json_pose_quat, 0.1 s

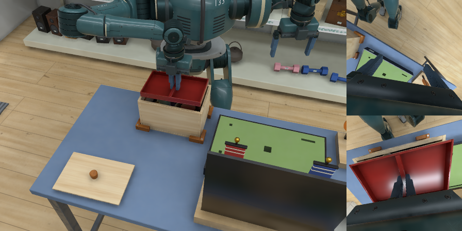R 327 -108 935, 6 1 -100, 34 94 3, 9. L 280 291 1022, 0 0 -100, 0 100 0, 110. Base. Camera 1142 -146 1666, -68 2 -74, 5 100 -2
{"right": {"position": [0.327, -0.108, 0.935], "rotation": [0.029, 0.172, 0.985, 0.012], "gripper": 0.009}, "left": {"position": [0.280, 0.291, 1.022], "rotation": [0.000, 0.000, 1.000, 0.000], "gripper": 0.110}, "base": [0.000, 0.000, 0.000]}

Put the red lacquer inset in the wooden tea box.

{"right": {"position": [0.328, -0.109, 0.929], "gripper": 0.000}, "left": {"position": [0.280, 0.290, 1.022]}}
